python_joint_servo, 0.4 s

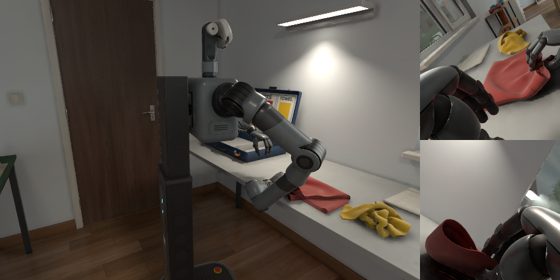R joints 43 43 -119 97 -58 -93 143, 423 -86 39, 77 15 -63, 63 2 78, 12, tips 17 33 123, 25 61 124, 6 61 124, -14 61 121. L joints 53 91 -98 128 25 5 43, 429 154 134, 5 -29 -96, -54 80 -27, 30, tips 17 -24 124, 26 -70 125, 6 -70 125, -15 -70 121. Torso joints 730. Base. Camera -305 -986 561, 33 91 -26, 94 -34 0
right.servo_j([0.747, 0.758, -2.078, 1.700, -1.005, -1.631, 2.497])
right.gripper.move(0.012)
right.move_thumb(0.017, 0.033, 0.123)
right.move_index(0.025, 0.061, 0.124)
right.move_middle(0.006, 0.061, 0.124)
right.move_ring(-0.014, 0.061, 0.121)
left.servo_j([0.933, 1.585, -1.718, 2.242, 0.433, 0.079, 0.743])
left.gripper.move(0.030)
left.move_thumb(0.017, -0.024, 0.124)
left.move_index(0.026, -0.070, 0.125)
left.move_middle(0.006, -0.070, 0.125)
left.move_ring(-0.015, -0.070, 0.121)
torso.move(0.730)
base.move(0.000, 0.000, 0.000)

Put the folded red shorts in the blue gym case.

right.servo_j([0.756, 0.769, -2.073, 1.718, -1.002, -1.626, 2.488])
right.gripper.move(0.026)
right.move_thumb(0.017, 0.024, 0.123)
right.move_index(0.026, 0.070, 0.125)
right.move_middle(0.006, 0.070, 0.124)
right.move_ring(-0.015, 0.070, 0.121)
